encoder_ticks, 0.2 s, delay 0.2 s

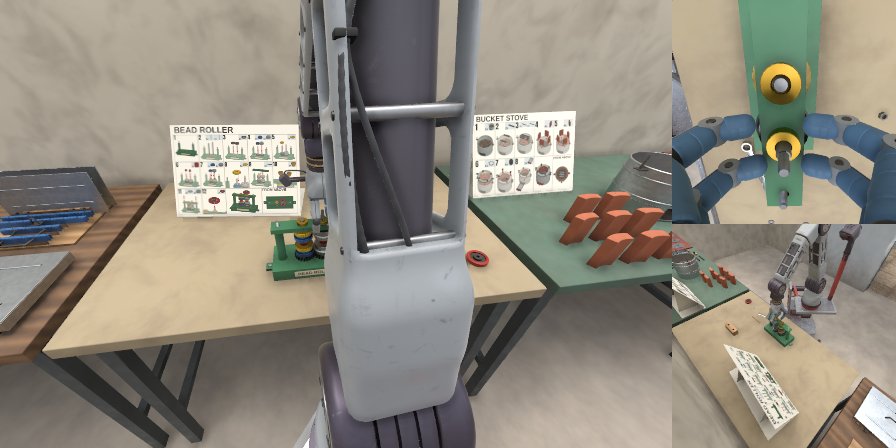R joints 44 13 122 0 45 3, 609 -299 136, 0 0 -100, 68 -74 0, 35, tips 19 -28 131, 18 22 130, -18 21 130, -18 -22 130. Torso joints 344. Head -56 37. Camera 283 118 530, 45 -66 -60, -82 -57 0
2552,2199,3440,2048,2555,2083,35,19,-28,131,18,22,130,-18,21,130,-18,-22,130,344,1417,2469

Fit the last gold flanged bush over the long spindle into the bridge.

2557,2177,3427,2048,2589,2078,26,19,-22,131,18,21,130,-18,21,131,-18,-21,131,344,1418,2469
